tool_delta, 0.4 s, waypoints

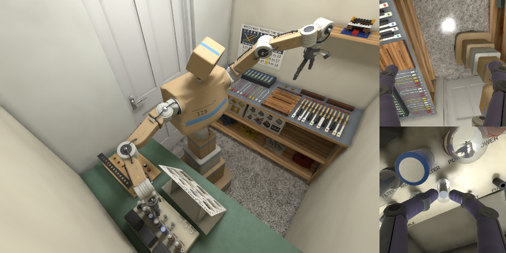R -271 1111 357, -1 100 2, -33 -2 94, 14, tips 0 -14 145, 0 16 146. L 591 605 908, 0 100 0, -79 0 -61, 126, tips 0 75 146, 0 -74 147. Base. Camera 1227, -5 74 67, 100 7 0

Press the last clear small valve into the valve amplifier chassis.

R499500512500500500486t500521489i500467482 L500499500 B500500500
